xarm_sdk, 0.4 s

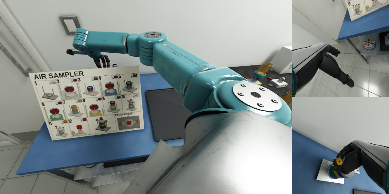R 659 -374 1000, 0 0 -100, 47 -88 0, 25, tips 14 25 124, 21 65 126, 4 67 125. L 364 196 892, -6 0 -100, -100 0 6, 96, tips 15 12 123, 21 -106 124, 4 -106 125. Base. Head -53 46. Camera 118 -64 1361, 42 -55 -72, -80 -61 0
right.set_servo_cartesian([659.2, -373.9, 999.9, 179.8, 0.2, 28.2])
right.set_gripper_position(224)
right.move_thumb(13.9, 25.4, 123.8)
right.move_index(21.1, 64.6, 125.8)
right.move_middle(3.8, 66.8, 125.0)
left.set_servo_cartesian([364.4, 196.0, 892.1, 176.5, 0.0, -90.0])
left.set_gripper_position(850)
left.move_thumb(15.1, 12.0, 123.1)
left.move_index(21.2, -105.7, 124.2)
left.move_middle(4.1, -106.2, 125.3)
base.move(0.0, 0.0, 0.0)
head.move(-52.7, 45.9)

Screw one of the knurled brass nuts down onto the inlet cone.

right.set_servo_cartesian([657.4, -371.5, 1000.3, 180.1, 0.0, 72.4])
right.set_gripper_position(245)
right.move_thumb(14.9, 25.4, 123.9)
right.move_index(21.1, 68.6, 125.8)
right.move_middle(3.8, 68.0, 125.0)
left.set_servo_cartesian([364.3, 195.8, 892.2, 176.6, 0.1, -90.0])
base.move(0.1, 0.1, 0.0)
